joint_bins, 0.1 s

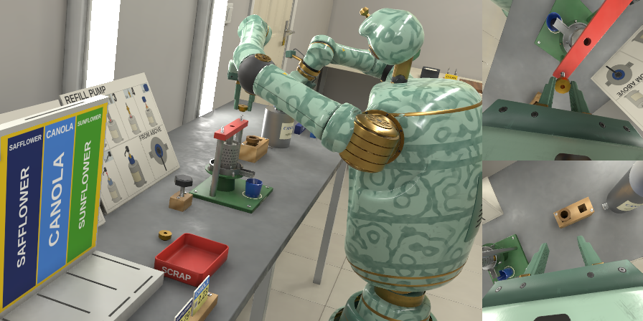R joints 124 65 -93 124 -129 103 29, 515 -288 213, 42 -2 -91, -5 -100 0, 56. L joints 117 -5 -83 60 -127 127 142, 549 -60 234, 0 0 -100, 86 51 0, 27. Torso joints 210. Base. Camera -173 1468 639, 40 -86 -32, -88 -46 15

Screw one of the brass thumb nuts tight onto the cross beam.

128 128 128 128 128 128 128 130 127 129 128 130 129 127 127 40 128 128 128 128
